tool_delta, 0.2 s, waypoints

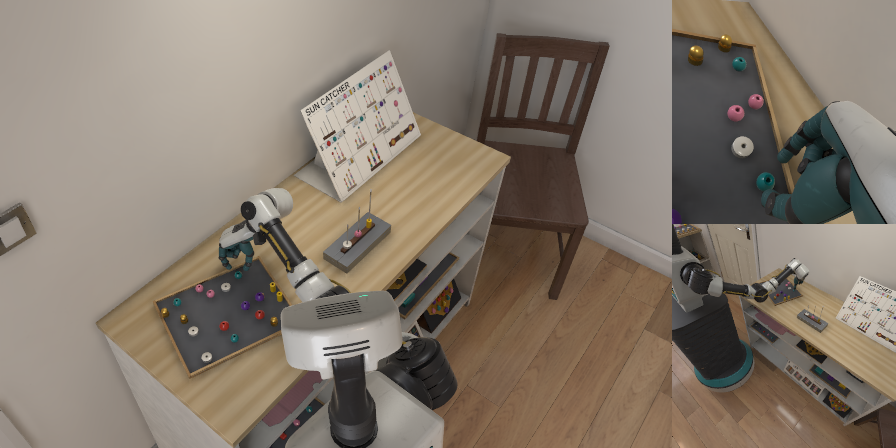R -253 1211 1021, -2 99 -14, -100 0 9, 17, tips 15 25 125, 15 69 126, 6 44 74, -10 41 66, -21 39 59. Base. Camera 2063, 0 72 70, 100 0 0

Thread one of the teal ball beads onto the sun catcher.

R498501514500500500499t500500500i500500500m500500500r500500500l501500499 B500500500
